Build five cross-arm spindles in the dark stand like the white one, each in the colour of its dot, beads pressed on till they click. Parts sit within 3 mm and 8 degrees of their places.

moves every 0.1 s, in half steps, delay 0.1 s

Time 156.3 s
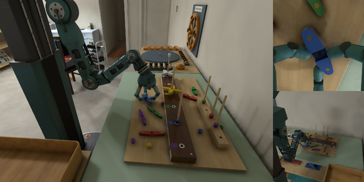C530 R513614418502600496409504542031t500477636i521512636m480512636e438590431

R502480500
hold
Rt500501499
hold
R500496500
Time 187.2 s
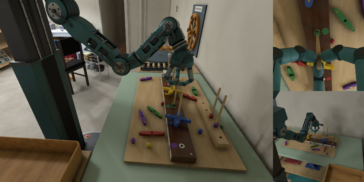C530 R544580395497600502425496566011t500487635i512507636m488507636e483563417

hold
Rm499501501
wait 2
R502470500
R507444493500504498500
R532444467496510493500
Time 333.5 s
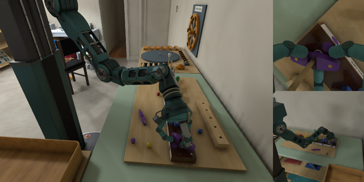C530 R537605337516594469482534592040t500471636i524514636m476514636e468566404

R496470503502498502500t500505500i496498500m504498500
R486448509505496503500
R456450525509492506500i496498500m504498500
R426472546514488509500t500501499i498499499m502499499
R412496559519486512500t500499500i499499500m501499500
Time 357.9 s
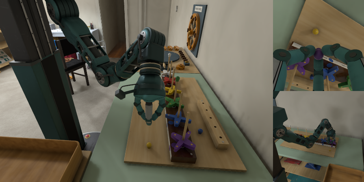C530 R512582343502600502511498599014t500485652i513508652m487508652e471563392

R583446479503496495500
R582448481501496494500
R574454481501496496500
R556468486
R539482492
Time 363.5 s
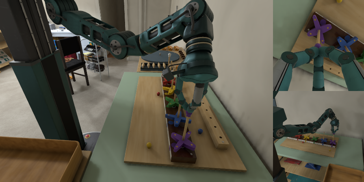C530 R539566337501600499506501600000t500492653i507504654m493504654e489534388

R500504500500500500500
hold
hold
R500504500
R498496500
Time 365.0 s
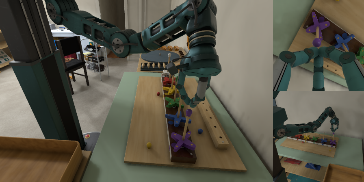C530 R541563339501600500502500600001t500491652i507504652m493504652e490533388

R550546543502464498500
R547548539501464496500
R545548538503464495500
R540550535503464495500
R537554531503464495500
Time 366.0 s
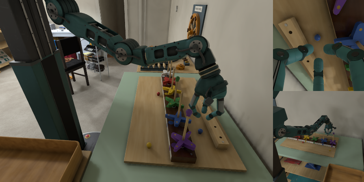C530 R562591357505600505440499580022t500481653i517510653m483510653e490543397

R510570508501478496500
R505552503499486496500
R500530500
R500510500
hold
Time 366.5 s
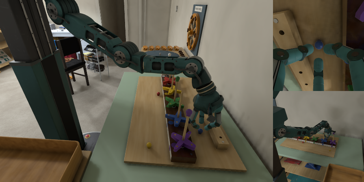C530 R564605358507600507429500571022t500481653i517510653m483510653e489545397

R500500500
R500502500
R500516500
R502530500
R502532500
R500524500502500498500
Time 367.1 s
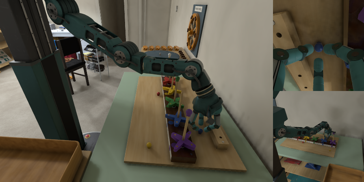C530 R564608358507600507429500571022t500481653i517510653m483510653e489545397

R500516500
R500512500
hold
hold
hold
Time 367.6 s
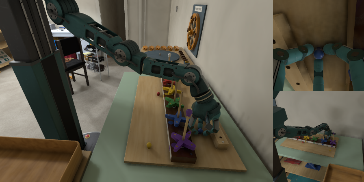C530 R564613358508599508429500571022t500481653i517510653m483510653e489544396

Rt500506500i495497500m505497500
hold
Rt500506500m505497500
Rt500502499i497498499m503498499
Rt500505497i493496496m507496496
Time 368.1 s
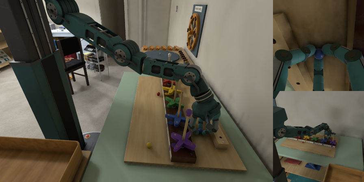C530 R564613358508599508429500571016t500485654i515508654m486508654e489544396

Rt500507496i490494494m510494494
R500498500
R500492500i491495495m509495495
R500484500
R500478500
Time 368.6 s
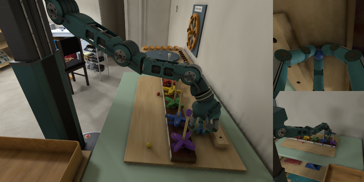C530 R564612358508599508429500571014t500485653i513508652m487508653e489544396

R500472500
R500470500
R498476500
hold
hold
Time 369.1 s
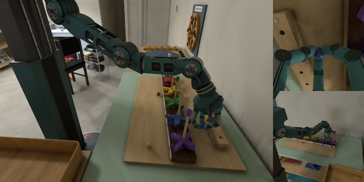C530 R564605358508599508429500571014t500485653i513508652m487508653e488546397

hold
hold
R500474500
R500444500
R496420501504500497500
R488410502505502497500
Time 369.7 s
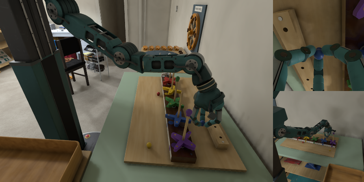C530 R564600358508599508430500571014t500485653i513508652m487508653e488546397

R479404506507502496500
R469404510507502496500
R456410513507504494500
R442420516505504495500
R431438521505504497500
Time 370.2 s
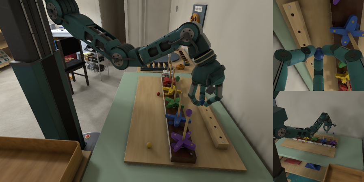C530 R558576360513598512431500573014t500485653i513508652m487508653e486548395

R429456523506504499500
R441478518506504501500
R458494513504502501500
R479502506
hold
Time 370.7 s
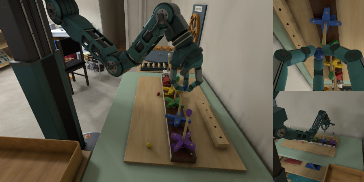C530 R542566365516597515434499575014t500485653i513508652m487508653e481555394

hold
hold
R500500500
R500504500504500499500
R500508498508500500500
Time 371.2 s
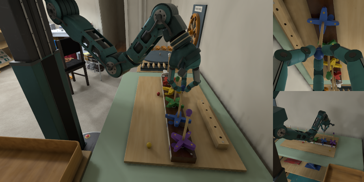C530 R542566365516597516433498575014t500485653i513508652m487508653e481555394

R500510498
R500510498502500500500
R500512500
R500512500
R500512500
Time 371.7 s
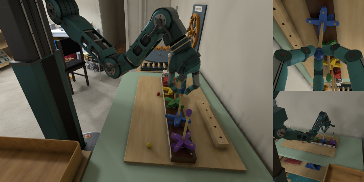C530 R542569365516597519433496575014t500485653i513508652m487508653e480556394

R500510500
R500506500
hold
hold
Rt500503498i496498498m505497497
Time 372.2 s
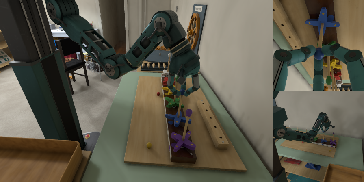C530 R542570365516597519433496575014t500485652i513508652m487508653e479557394

Rt500499500i500500501m501500500
Ri501500500m499500500
Rt500498500i501501500m499501500
Rt500498500i502501499m498501500
Rt500497500m497502500
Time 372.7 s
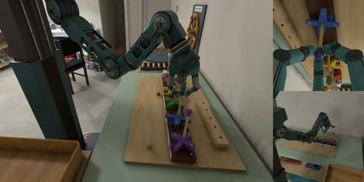C530 R542570365516597519433496575017t500483653i515509653m485509653e479557394

Rt500497500i502501500
hold
R500492500
R500478500m500500499
R500472502495500503500
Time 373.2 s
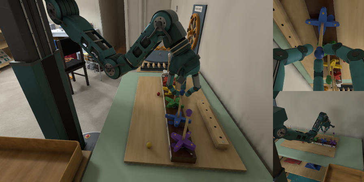C530 R542569365516597519433496575023t500480653i517510652m482510653e479557394

R501480504484500513500
R503490505476500521500
R503494505472500522500
R503494505479500517500
R500496502489500508500
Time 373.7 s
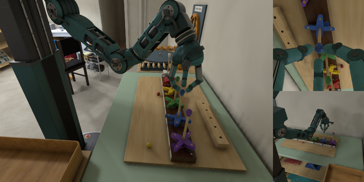C530 R542566366502600503434500575023t500480652i517510652m483510652e485553398

hold
hold
Rt500505500i496498500m504498500
R500500502
Rt500505500i495497500
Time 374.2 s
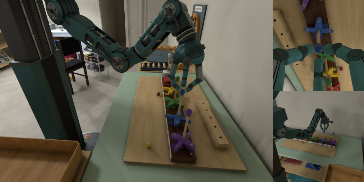C530 R542565365500600500434500575019t500482653i515509653m484509652e486552400

Rt500505500i495497500m504498500
Rt500505500i495497500m504498500
Rt500505500i495497500m504498500
Rt500505500i495497500m504498500
Rt500505500i495497500m504498500
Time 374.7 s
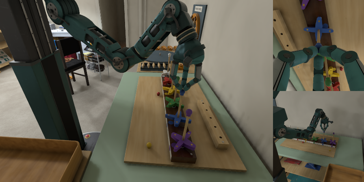C530 R542565366500600500434500575005t500490653i509505653m489506652e486552400

Rt500505500m504498500
Rm504498500
Rm505497500
Rt500506497i492496496m505497497
hold
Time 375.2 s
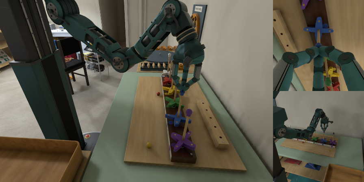C530 R542565366500600500434500575000t500492654i507504654m492504654e486552400

Ri493496496m504498497
Rt500506497i493496496m505497497
R500502500
R500506500
R500510500
R500512500
R500512500t500508496i489494494m508495495
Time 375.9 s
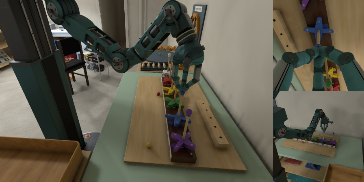C530 R542566366501600500434500575000t500493653i507504654m492504653e486553400

R500516500500500502500
R502520500
R502524502
R502528502
R504502499500500500500
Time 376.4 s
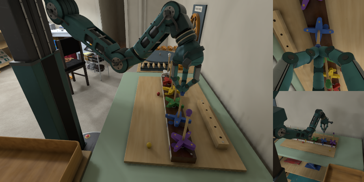C530 R542567366501600499434501575000t500493653i507504654m492504653e485553400

R502502500500500502500
R504504497t500508496
hold
hold
hold
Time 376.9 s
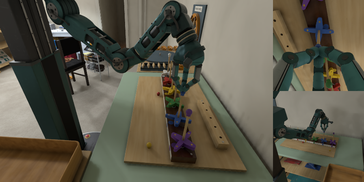C530 R542566366501600499434501575000t500493653i506504654m493504652e486553400

R500504500
R500496500
R500488500500500502500
R500486500
Rt500509495i489493493m509495495
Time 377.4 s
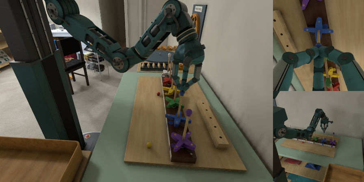C530 R542565366500600500434500575000t500493653i506504654m493504652e486552400

Rt500510495i488493492m510494494
Rt500511494i486492491m511493493
hold
R493492495500502500500t500505496i492495494m507496495
R483492487500504500500t500495499i503501498m497502499
R463514471500508500500t500488499i510506499m491505500
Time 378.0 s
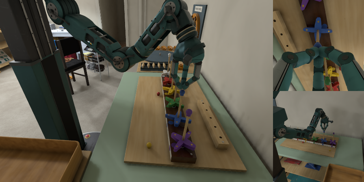C530 R541564365500600500435500576000t500493653i506504653m493504652e486552400

R446546458502512500500t500488500i511506500m490506501
R436564450502516500500
R434568448500516500500t500497500i504502500
R434566448500514500500m499501500
R437568452500514500500
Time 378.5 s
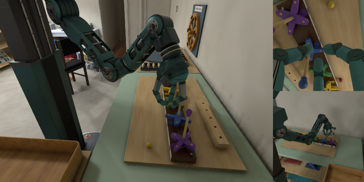C530 R526576354500600500444500583022t500481652i517510652m483510653e476561396

R439572453500514500500
R444576456498514502500
R456580464498512502500
R468580476500508500500
R481570488500504500500
